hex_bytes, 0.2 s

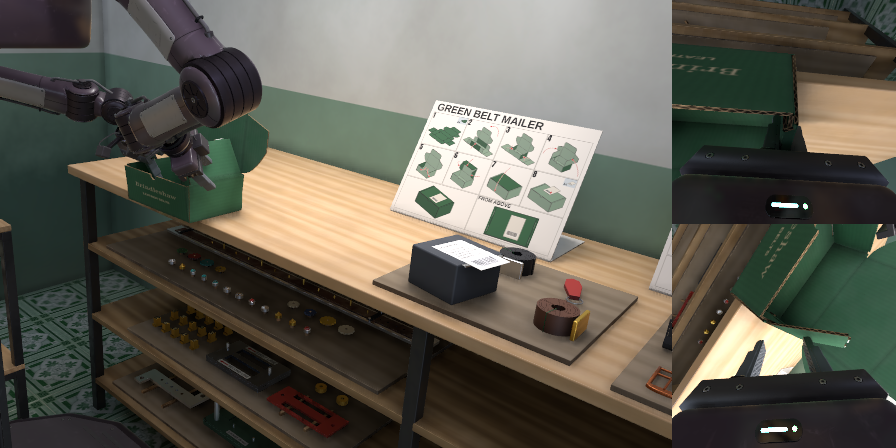R -248 368 1320, 34 64 69, -26 -64 73, 54. L -407 445 1509, 31 88 36, -76 1 65, 9. Base. Camera 1282, 3 33 94, 100 -8 0

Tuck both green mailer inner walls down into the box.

84C88F88793984A5B780D800800800800800800FD0800800800
